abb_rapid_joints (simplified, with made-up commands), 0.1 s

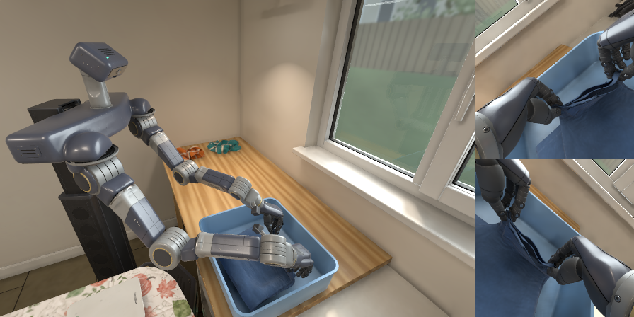R joints 28 52 -15 47 44 -71 -47, 662 -319 876, 4 9 -99, 88 47 8, 0, tips 16 35 125, 22 52 126, 6 49 125, -12 47 122, -28 49 109. L joints -38 58 -7 36 -22 -62 57, 633 -168 886, 9 -14 -99, -99 -12 -7, 0, tips 14 -39 125, 24 -51 125, 7 -52 127, -12 -47 121, -28 -49 109. Torso joints 592. Base. Camera 440 -788 1542, 7 88 -46, 100 -8 0
T_ROB_R: MoveAbsJ [28.3,52.0,-15.2,47.3,44.2,-71.2,-47.0], v10, fine, tool0;
T_ROB_R: g_MoveTo 0.4;
T_ROB_R: Set_thumb [16.3,35.4,124.6];
T_ROB_R: Set_index [22.4,52.1,126.2];
T_ROB_R: Set_middle [6.4,49.5,125.4];
T_ROB_R: Set_ring [-12.3,46.9,122.1];
T_ROB_R: Set_little [-27.7,48.7,109.1];
T_ROB_L: MoveAbsJ [-37.6,58.4,-6.7,36.4,-22.2,-62.1,57.2], v10, fine, tool0;
T_ROB_L: g_MoveTo 0.0;
T_ROB_L: Set_thumb [13.6,-38.8,124.5];
T_ROB_L: Set_index [23.9,-50.9,125.5];
T_ROB_L: Set_middle [6.6,-52.3,127.1];
T_ROB_L: Set_ring [-12.3,-46.7,121.4];
T_ROB_L: Set_little [-27.6,-48.7,109.3];
Set_torso [592.0];
Set_base [0.0,0.0,0.0];

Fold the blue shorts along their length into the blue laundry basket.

T_ROB_R: MoveAbsJ [27.3,53.1,-15.2,43.9,44.1,-69.5,-47.7], v150, fine, tool0;
T_ROB_R: g_MoveTo 0.0;
T_ROB_R: Set_thumb [19.0,66.3,110.3];
T_ROB_R: Set_index [18.7,32.9,117.6];
T_ROB_R: Set_middle [5.1,40.9,120.8];
T_ROB_R: Set_ring [-12.3,46.8,122.1];
T_ROB_R: Set_little [-27.6,49.5,109.0];
T_ROB_L: MoveAbsJ [-37.0,59.3,-6.4,32.8,-21.8,-59.4,57.4], v150, fine, tool0;
T_ROB_L: g_MoveTo 0.5;
T_ROB_L: Set_thumb [18.3,-69.0,110.5];
T_ROB_L: Set_index [19.4,-35.7,118.4];
T_ROB_L: Set_middle [4.9,-39.9,121.2];
T_ROB_L: Set_ring [-12.0,-46.9,121.1];
T_ROB_L: Set_little [-27.7,-48.9,109.3];
